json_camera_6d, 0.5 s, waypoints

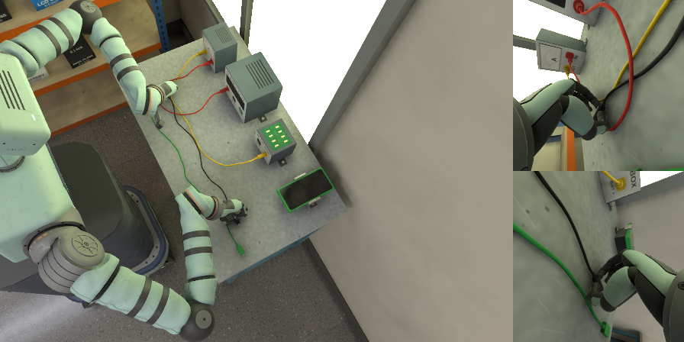R -58 147 1186, 17 65 74, 87 -45 20, 2, tips 14 28 89, 16 48 91, 5 37 60. L -299 -255 1298, -37 -5 93, -72 65 -25, 2, tips 15 -28 89, 15 -48 91, 6 -37 59. Base. Camera 1971, 9 -32 -94
{"right": {"position": [-0.058, 0.147, 1.186], "rotation": [-0.461, -0.613, 0.642, 0.871, -0.450, 0.196], "gripper": 0.002, "thumb": [0.014, 0.028, 0.089], "index": [0.016, 0.048, 0.091], "middle": [0.005, 0.037, 0.060]}, "left": {"position": [-0.299, -0.255, 1.298], "rotation": [0.588, 0.760, 0.275, -0.719, 0.648, -0.252], "gripper": 0.002, "thumb": [0.015, -0.028, 0.089], "index": [0.015, -0.048, 0.091], "middle": [0.006, -0.037, 0.059]}, "base": [0.000, 0.000, 0.000]}

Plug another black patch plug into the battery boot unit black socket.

{"right": {"position": [-0.051, 0.127, 1.158], "rotation": [-0.543, -0.560, 0.626, 0.817, -0.526, 0.237], "gripper": 0.000, "thumb": [0.016, 0.034, 0.087], "index": [0.016, 0.043, 0.089], "middle": [0.005, 0.037, 0.055]}, "left": {"position": [-0.277, -0.253, 1.267], "rotation": [0.523, 0.812, 0.261, -0.776, 0.580, -0.249], "gripper": 0.000, "thumb": [0.015, -0.034, 0.088], "index": [0.017, -0.041, 0.088], "middle": [0.006, -0.037, 0.055]}, "base": [0.000, 0.000, 0.000]}
